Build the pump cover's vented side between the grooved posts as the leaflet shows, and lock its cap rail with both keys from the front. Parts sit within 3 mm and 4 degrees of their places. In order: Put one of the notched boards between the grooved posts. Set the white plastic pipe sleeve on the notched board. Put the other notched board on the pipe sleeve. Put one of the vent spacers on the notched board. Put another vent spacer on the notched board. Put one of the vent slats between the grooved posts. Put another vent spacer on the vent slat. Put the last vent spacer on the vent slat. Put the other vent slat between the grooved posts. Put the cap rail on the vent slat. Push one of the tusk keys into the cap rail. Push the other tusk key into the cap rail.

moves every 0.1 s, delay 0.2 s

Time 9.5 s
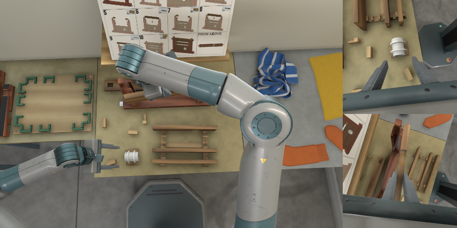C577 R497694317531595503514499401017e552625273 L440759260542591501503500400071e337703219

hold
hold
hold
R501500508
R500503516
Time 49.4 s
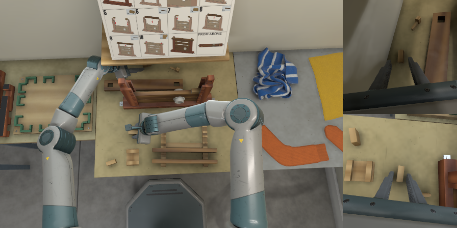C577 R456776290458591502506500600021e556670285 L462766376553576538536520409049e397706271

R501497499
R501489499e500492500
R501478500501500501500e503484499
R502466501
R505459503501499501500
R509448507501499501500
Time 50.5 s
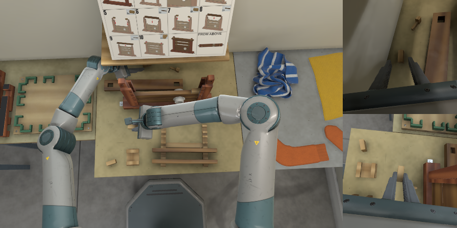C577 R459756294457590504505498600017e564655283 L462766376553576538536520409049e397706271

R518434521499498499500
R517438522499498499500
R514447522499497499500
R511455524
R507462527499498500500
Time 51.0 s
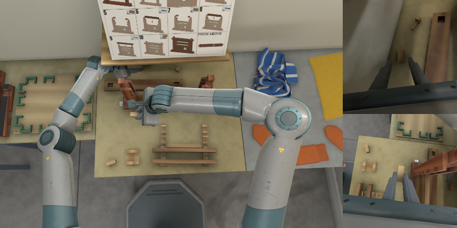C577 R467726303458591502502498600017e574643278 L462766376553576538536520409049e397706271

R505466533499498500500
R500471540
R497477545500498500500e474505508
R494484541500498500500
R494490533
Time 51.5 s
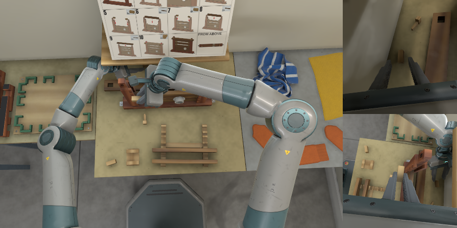C577 R470711313458591500499500600017e574641277 L462766376553576538536520409049e397706271

R495495519
hold
hold
R501499500501500500500
R501499499
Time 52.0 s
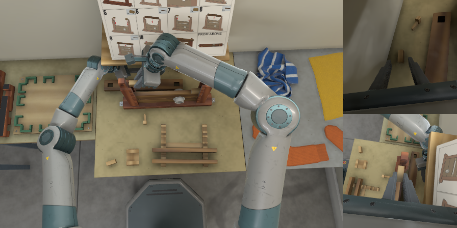C577 R468706327458591498496501600017e566643279 L462767376553576538536520409049e397706271

hold
R499502499
R496506500
R495510501
R496513501
R498515500502500500500
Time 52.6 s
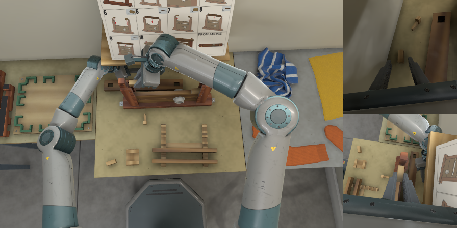C577 R467707328458591499497500600017e566643280 L462766376553576538536520409049e397706271

R499518499
R500523498504501501500
R501530498505501501500
R501536499505501501500
R501540499
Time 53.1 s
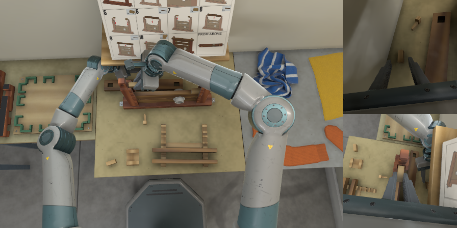C577 R466714328458591501497497600017e565646280 L462766376553576538536520409049e397706271

R500541499
R500541499e496522505
R500536499500500500500
R500529499
R499520499
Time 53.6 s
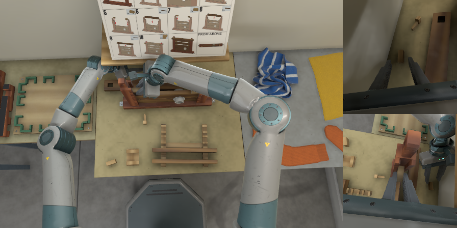C577 R466731328457590505497494600017e567654282 L462767376553576538536520409049e397706271

R498513498
R497508498
hold
R499501499500500500517
hold
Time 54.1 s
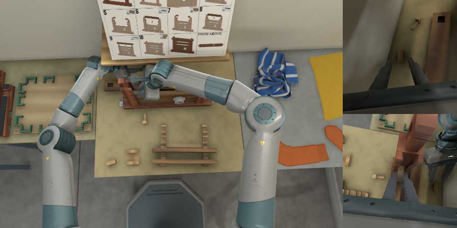C577 R465738328457590504497494600017e566658283 L462766376553576538536520409049e397706271

hold
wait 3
R504490498501500500500
R508481497503501500500
R513474494504502500500
R517475489504504499500
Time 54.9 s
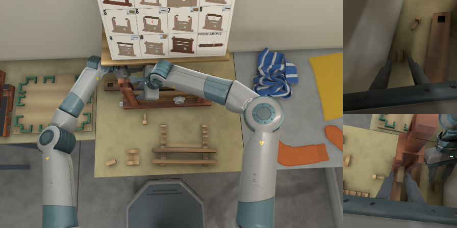C577 R465738328458590504497494600034e565658283 L462767376553576538536520409049e397706271

R522483480503506499500
R527494470502508498500
R535507460502509499500
R543518451502509499500e538482484
R546524448501507499500e540488484
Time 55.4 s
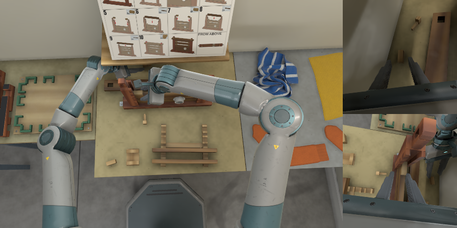C577 R472731323459590511503489599034e574649279 L462766376553576538536520409049e397706271

R545526448500505500500e538496485
R539524454499503500500e534505488
R535523458498501500503e532509489
R536524458497499500500e534514488
R539527453496497501500e540517485
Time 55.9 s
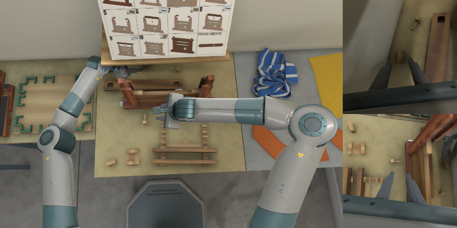C577 R487738306461590517513487598034e590643273 L462766376553576538536520409049e397706271

R544531447494495501500
R547533444493494501500e554537477
R547533444493493501500
R544531447493493501500e551543471
R536525456494494501500e541536473
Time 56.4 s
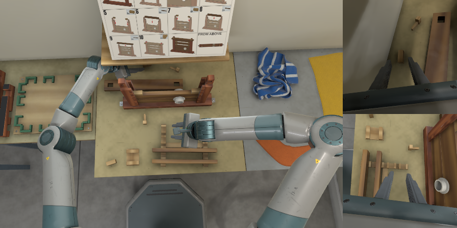C577 R505751285459591511509492599037e607651266 L462766376553576538536520409049e397706271

R526518467e531528478
R516511480497497500500
hold
hold
hold
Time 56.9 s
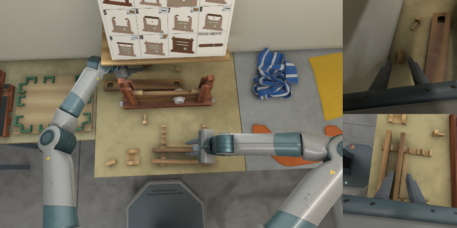C577 R519761269457590502502499600037e624665255 L462766376553576538536520409049e397706271

hold
hold
hold
R498499499
hold
hold
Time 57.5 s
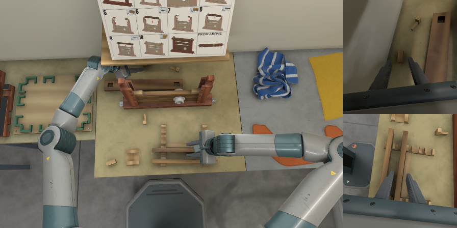C577 R520761268458591500501500600037e624665255 L462766376553576538536520409049e397706271

hold
hold
R496506499
R493513500
R490519500
R489521500
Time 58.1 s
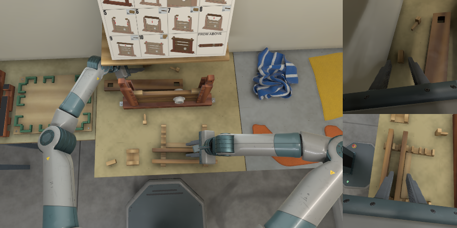C577 R519762268458591500501500600037e624665255 L462766376553576538536520409049e397706271

R490520499501500500500
R491518499
R494512499
R496506498500500500463
hold
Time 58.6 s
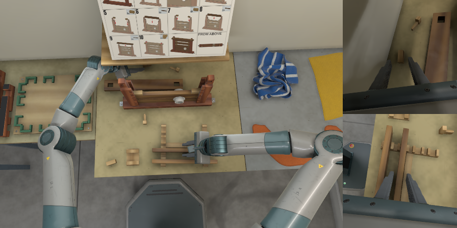C577 R515770268458591500501500600037e620672259 L462766376553576538536520409049e397706271

hold
R500500499
R500498499
R500490499e498490501
R500480499
R498470501
R497463503499499499500
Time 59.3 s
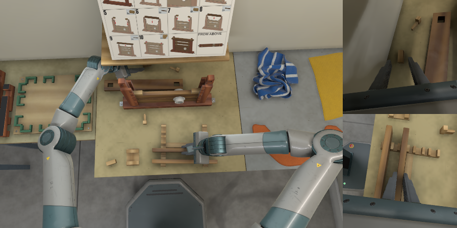C577 R515770268458591500501500600017e619673260 L462767376553576538536520409049e397706271

R494456511498498499500
R491451520497497499500e488464504
R487446531e486463505
R483443539498498499500
R481441544
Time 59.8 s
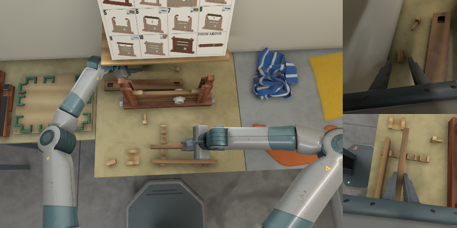C577 R513754273459591497499502600017e618662260 L462766376553576538536520409049e397706271

R480442547500499499500
R480443548501499500500
R480443549502499500500e472478512
R481444549502499500500
R481444550503500499500
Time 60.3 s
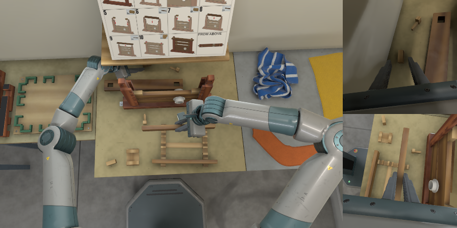C577 R506732291460592495497504600017e610649263 L462766376553576538536520409049e397706271

R481445548503500499500
R482448547
R484455540
R487463533502500500500
R489471525
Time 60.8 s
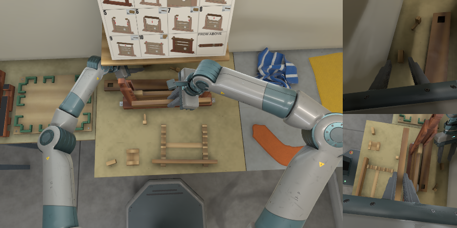C577 R498710312461592497496501600017e598641268 L462766376553576538536520409049e397706271

R492477519e479491506
R495484512e485494504
hold
hold
hold
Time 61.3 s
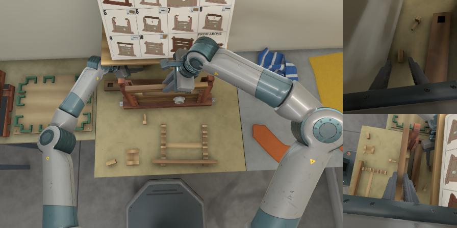C577 R495700321461592499496500600017e589637270 L462766376553576538536520409049e397706271

hold
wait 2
R500501507
R500504516
R500508521499500500500
R500511520
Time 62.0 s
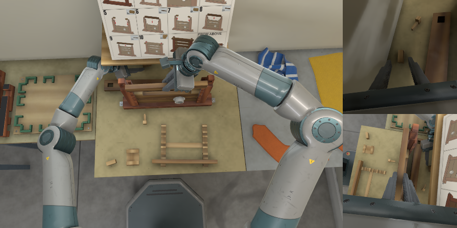C577 R495700323461592499496500600017e589637271 L462766376553576538536520409049e397706271

R500514514
R500516507
R499515501501500500500
R498513499
R499513498502500501500
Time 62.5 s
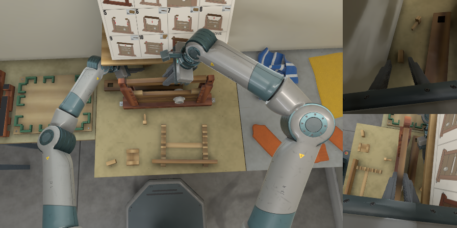C577 R495705329461592498496501600017e585641274 L462767376553576538536520409049e397706271

R500515498502500502500
R501520498503500503500
R501525499504500503500
R501532499505500503500
R501537499505500502500e507518502
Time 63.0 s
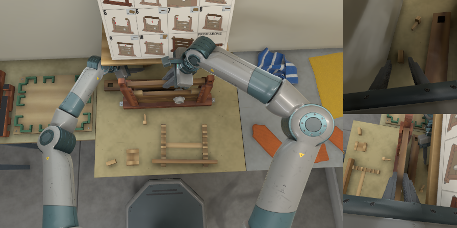C577 R494712329459591500496498600017e587645274 L462766376553576538536520409049e397706271

R501537499504500501500
R501538499
R501533499
R501526499
hold
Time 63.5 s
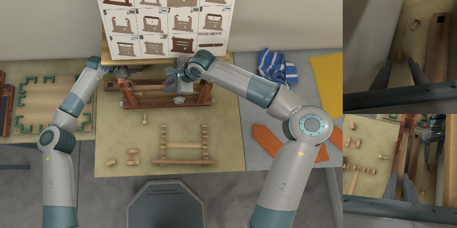C577 R495725329457590504497493600017e590651275 L462766376553576538536520409049e397706271

R500509499501500499517
hold
hold
hold
hold
